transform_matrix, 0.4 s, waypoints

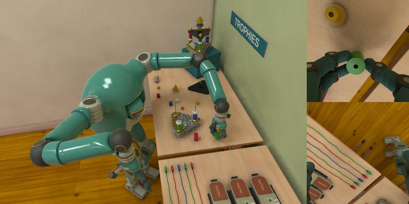R 433 -382 307, 0 1 -100, -99 14 0, 126, tips 0 -75 146, 12 74 147, -12 74 147. L 580 163 46, 0 0 -100, 91 -42 0, 17, tips 0 17 145, 12 -18 147, -12 -18 146. Base. Camera 791 -642 1056, -47 58 -66, 83 54 -11
right matrix: -0.140 -0.990 0.003 0.433 -0.990 0.140 0.008 -0.382 -0.008 -0.002 -1.000 0.307; gripper: 0.126; thumb: 0.000 -0.075 0.146; index: 0.012 0.074 0.147; middle: -0.012 0.074 0.147
left matrix: 0.418 0.908 -0.004 0.580 0.908 -0.418 0.000 0.163 -0.002 -0.003 -1.000 0.046; gripper: 0.017; thumb: 0.000 0.017 0.145; index: 0.012 -0.018 0.147; middle: -0.012 -0.018 0.146
base: 0.000 0.000 0.000

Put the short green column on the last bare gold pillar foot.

right matrix: -0.141 -0.990 0.003 0.433 -0.990 0.141 0.008 -0.382 -0.008 -0.002 -1.000 0.307
left matrix: 0.414 0.910 -0.003 0.517 0.910 -0.414 0.002 0.091 0.000 -0.003 -1.000 0.171; gripper: 0.002; thumb: 0.000 0.004 0.140; index: 0.012 -0.008 0.143; middle: -0.012 -0.010 0.144
